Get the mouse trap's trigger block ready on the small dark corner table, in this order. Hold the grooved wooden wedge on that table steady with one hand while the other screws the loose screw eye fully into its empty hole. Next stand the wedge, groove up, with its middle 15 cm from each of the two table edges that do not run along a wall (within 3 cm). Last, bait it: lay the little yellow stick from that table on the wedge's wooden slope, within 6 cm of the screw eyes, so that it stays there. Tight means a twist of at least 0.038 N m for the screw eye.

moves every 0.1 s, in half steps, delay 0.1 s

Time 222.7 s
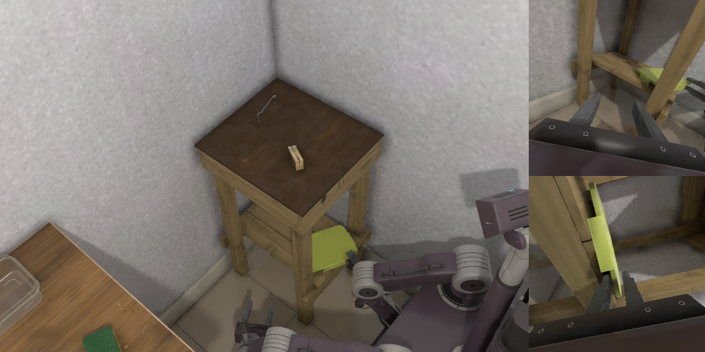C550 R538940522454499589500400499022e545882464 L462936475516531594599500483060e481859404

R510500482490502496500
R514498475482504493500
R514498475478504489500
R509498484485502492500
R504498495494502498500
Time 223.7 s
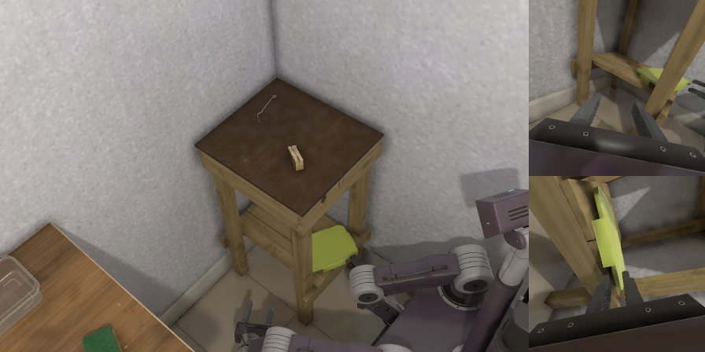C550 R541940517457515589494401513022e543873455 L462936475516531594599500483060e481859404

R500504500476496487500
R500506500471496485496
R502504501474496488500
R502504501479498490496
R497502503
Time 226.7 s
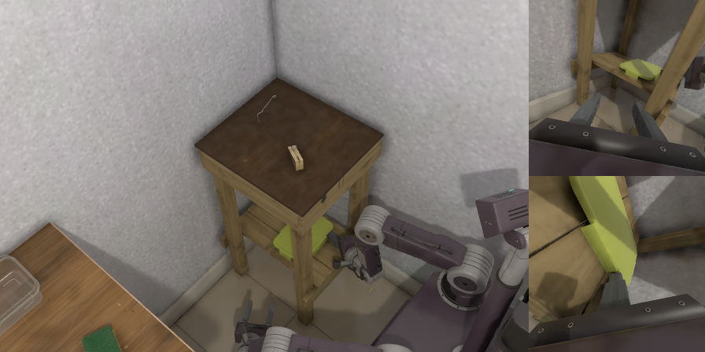C550 R524941544458541581481409536000e550850490 L462936475516531594599500483060e481859404

R510484479
hold
hold
R506498487500498500500
R516498469500494497500
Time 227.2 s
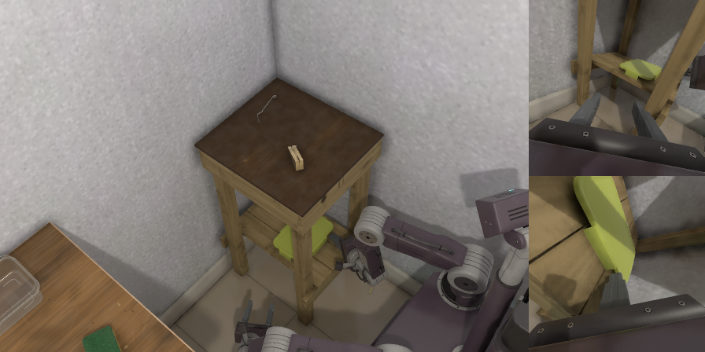C550 R526939540457541581481409536000e550848488 L462936475516531594599500483060e481859404

R535498445495492493500
R552496431492496491500
R564490445489508498500
R570488468486522507500
R566502497483536514500
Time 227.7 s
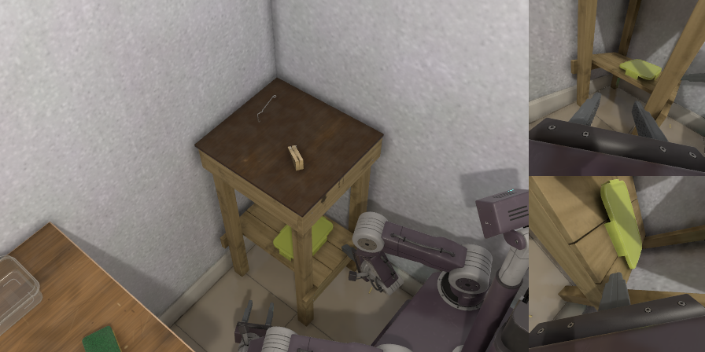C550 R537938527459548578478412542000e547845481 L462936475516530594599500483060e481859404

R563520516478546516500
R564534518476552516500
R563538510475554513500
R560540502474552512500
R556538496474552512507
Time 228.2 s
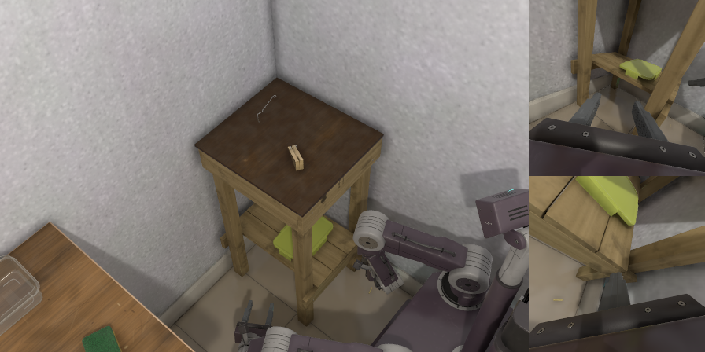C550 R555946529488561578515424563000e548842481 L462936475516531594599500483060e481859404

R553538491475552513500
R549536484477552514504
R543534479478552516500
R537532476480552517504
R531530477481552518500
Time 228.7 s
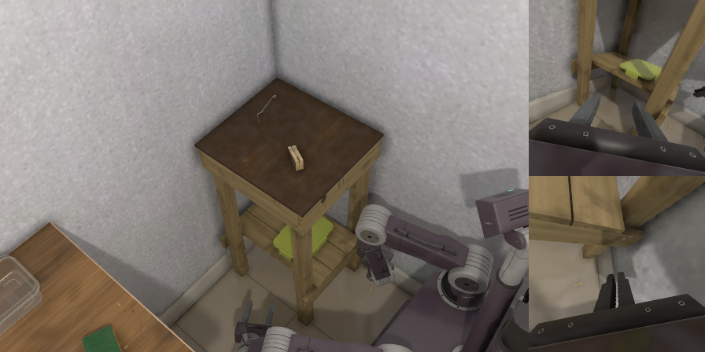C550 R566954525510575566551439561011e549841484 L462936475516531594599500483060e481859404

R525528477484554518503
R520524480489554519500
R516520482491554519504
R513518485494552519500
R513518488497552519500
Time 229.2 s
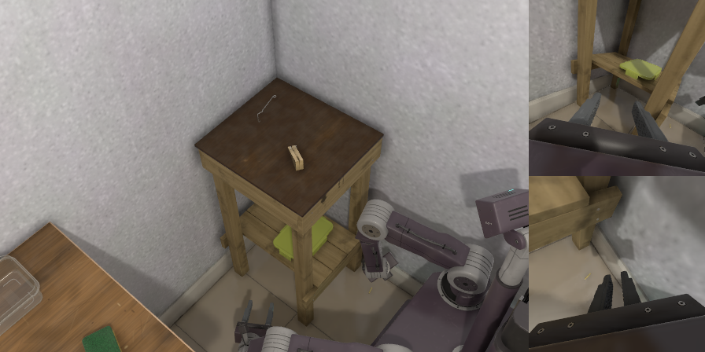C550 R571961520524584548584457533018e551840488 L462936475516531594599500483060e481859404

R513520488498552517500
R511520488498554517505
R508522485498556517500
R505524486500558518503
R502526489501558517500
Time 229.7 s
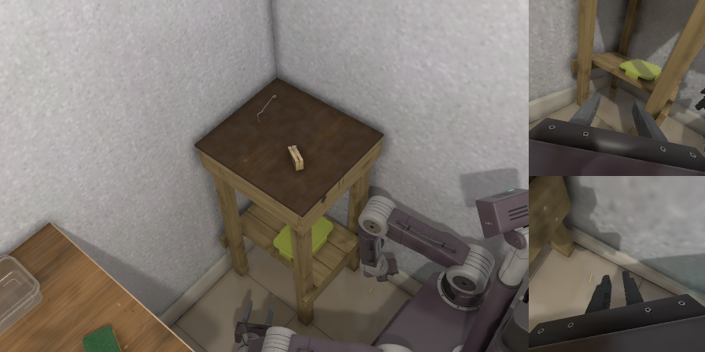C550 R574968516531590532595473483026e554843493 L462936475516531594599500483060e481859404

R501526490501556517503
R499526489502554515500
R496524489502554515503
R494526492502554515500
R491526495502554515503
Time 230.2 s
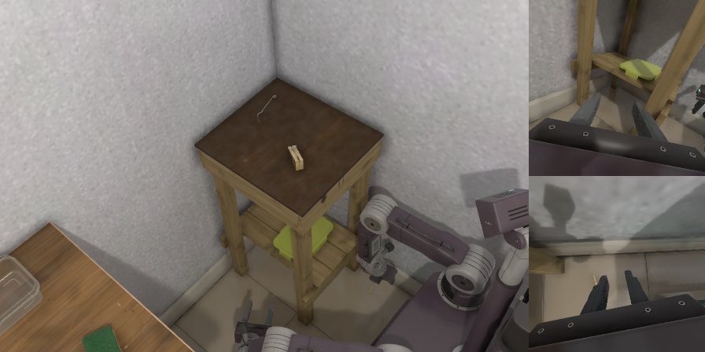C550 R573974514531593520580486442032e555847497 L462936475516531594599500483060e481859404

R490526496502554515500
R487526497502554515504
R485528502504556514500
R482530505504556514503
R482530508502556515500
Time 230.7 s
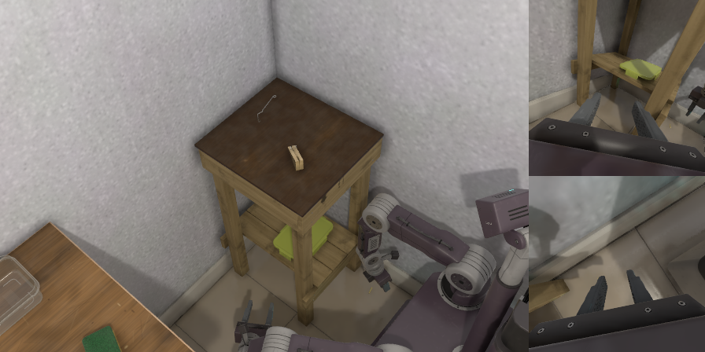C550 R569982513525597507538497408042e559853503 L462936475516531594599500483060e481859404

R482530511502556515500
R484528515502556513500
R484530515502556513500
R487530515504554514500
R489530519504554514500
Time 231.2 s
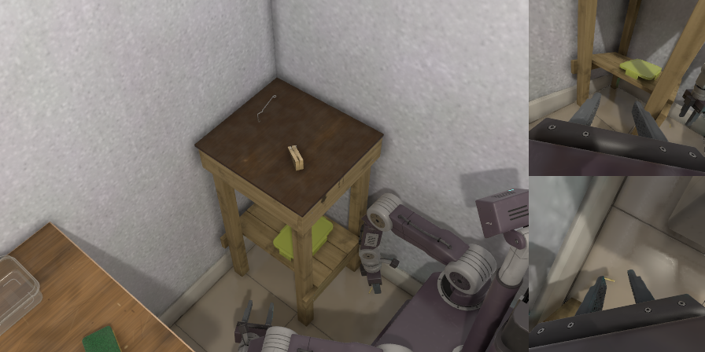C550 R566990517516599500493501400042e563859508 L462936475516531594599500483060e481859404

R487534524504556514500
R488540526502554513500
R488550526502542513500
R489556525504528511500
R494548513503514505500
